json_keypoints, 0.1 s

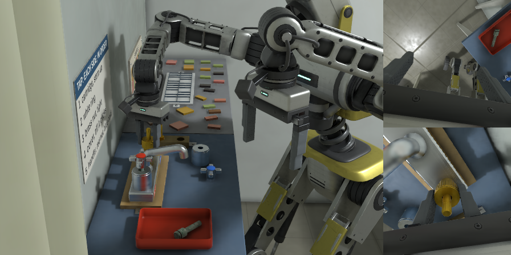R 425 -248 81, 0 0 -100, 51 -86 0, 38. L 478 292 316, 0 0 -100, 0 -100 0, 110. Base. Camera 1023 858 728, -50 -75 -43, -83 56 0
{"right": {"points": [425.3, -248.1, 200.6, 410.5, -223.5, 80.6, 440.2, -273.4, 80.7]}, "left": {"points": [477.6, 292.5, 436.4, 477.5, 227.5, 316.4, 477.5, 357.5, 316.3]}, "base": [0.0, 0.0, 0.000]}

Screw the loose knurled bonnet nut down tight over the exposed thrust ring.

{"right": {"points": [424.9, -247.8, 195.1, 412.7, -227.5, 75.0, 437.3, -268.8, 75.2]}, "left": {"points": [477.4, 292.5, 436.6, 477.4, 227.5, 316.6, 477.4, 357.5, 316.5]}, "base": [-0.2, 0.0, 0.000]}
